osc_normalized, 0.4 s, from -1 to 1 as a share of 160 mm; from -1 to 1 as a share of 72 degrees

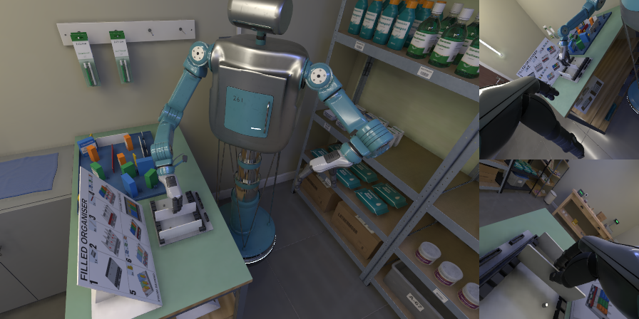R 494 -132 71, 11 2 -99, 68 73 9, 0, tips 15 41 124, 21 54 125, 5 54 125. L 400 329 302, 0 0 -100, -42 91 0, 96, tips 15 12 123, 21 -106 124, 4 -106 125. Base. Camera 1032 282 857, -74 -24 -63, -36 93 6

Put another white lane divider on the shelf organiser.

[0.002, -0.003, -0.054, 0.016, 0.016, 0.000, 1.00, 0.000, 0.000, 0.000, 0.000, 0.000, 0.000, 0.000, 0.000, 0.000, 0.000, 0.000, 0.000, 0.000, 0.000, 0.000, -1.00, 0.000, 0.000, 0.000, 0.000, 0.000, 0.000, 0.000, 0.000, 0.000, 0.000, 0.000, 0.000]
